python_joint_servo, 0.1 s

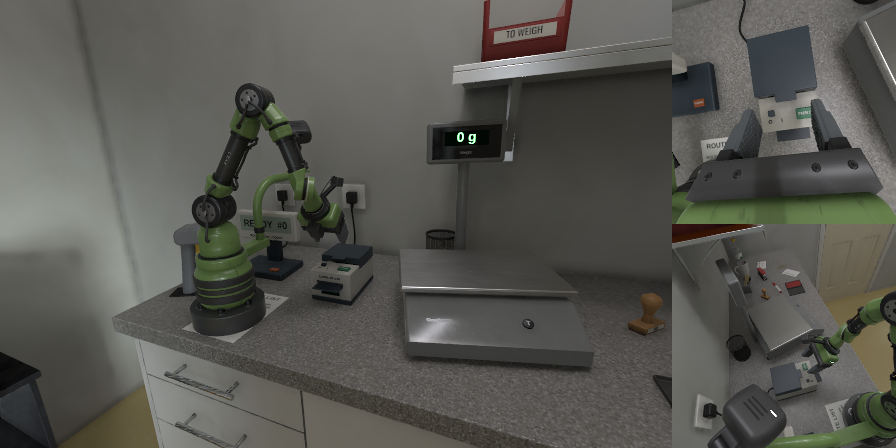R joints -14 24 136 68 46 19, 212 166 183, 0 64 -76, 100 -1 0, 62. Camera 572 -556 419, -42 87 -25, 91 42 -5
arm.servo_j([-0.237, 0.424, 2.381, 1.195, 0.799, 0.324])
arm.gripper.move(0.062)

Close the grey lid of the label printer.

arm.servo_j([-0.232, 0.409, 2.378, 1.165, 0.806, 0.350])
